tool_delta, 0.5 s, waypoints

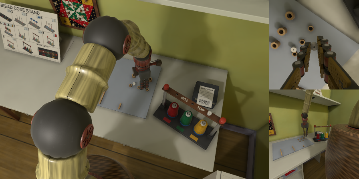R 0 1007 590, 1 100 0, 31 0 -95, 14. Base. Camera 1931, -4 87 49, 100 4 0

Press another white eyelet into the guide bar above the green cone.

R500604450500500568486 B500500500
